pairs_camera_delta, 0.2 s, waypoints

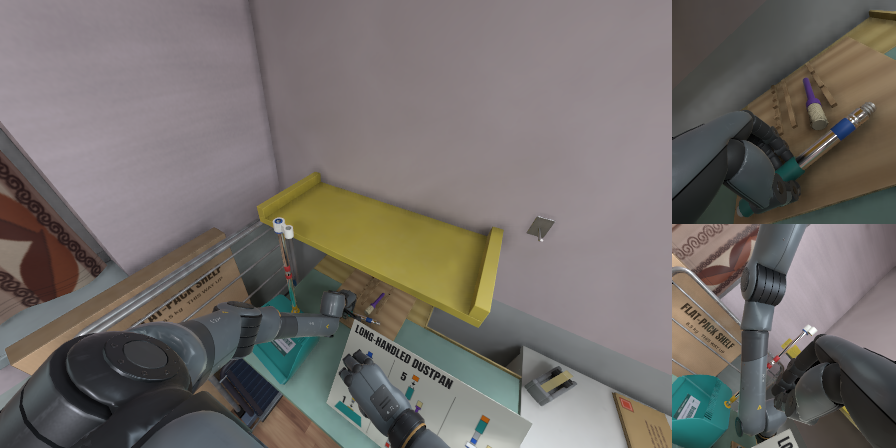R 27 315 494, -29 21 93, -53 -84 2, 0, tips 15 42 123, 24 52 125, 6 52 125, -13 51 121. L 47 349 936, 0 79 62, -41 56 -72, 23, tips 17 -26 123, 25 -66 125, 6 -66 124, -14 -68 121. Head 29 38. Camera 1698, 0 -79 -62

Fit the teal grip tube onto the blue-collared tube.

R: position x=+0 y=+0 z=+0 thumb thumb_x=+1 thumb_y=+1 thumb_z=+0 index index_x=+0 index_y=-3 index_z=-1 middle middle_x=+0 middle_y=-2 middle_z=-1 ring ring_x=+0 ring_y=+0 ring_z=+0 | L: position x=+0 y=+0 z=+0 grip=-4 thumb thumb_x=+0 thumb_y=-2 thumb_z=+0 index index_x=+0 index_y=-1 index_z=+0 middle middle_x=+0 middle_y=+5 middle_z=+0 ring ring_x=+0 ring_y=+4 ring_z=+0
